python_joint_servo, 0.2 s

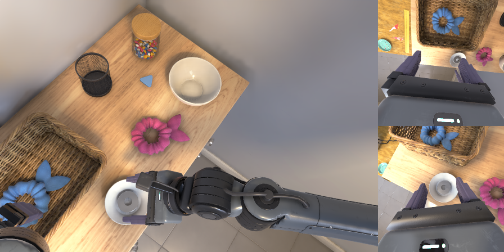R joints -7 -9 -23 85 1 -43 163, 465 43 108, 54 37 -76, 56 -83 0, 72. L joints 27 2 -18 80 58 -106 140, 566 205 250, 9 -9 -99, 1 -100 9, 94. Torso joints 786. Camera 426 72 717, 6 -37 -93, -81 -57 17
right.servo_j([-0.115, -0.166, -0.394, 1.477, 0.013, -0.744, 2.844])
right.gripper.move(0.072)
left.servo_j([0.476, 0.041, -0.305, 1.389, 1.019, -1.848, 2.436])
left.gripper.move(0.094)
torso.move(0.786)

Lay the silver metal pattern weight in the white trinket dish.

right.servo_j([-0.211, -0.160, -0.368, 1.617, -0.023, -0.727, 2.814])
right.gripper.move(0.094)
left.servo_j([0.477, 0.042, -0.307, 1.390, 1.019, -1.849, 2.437])
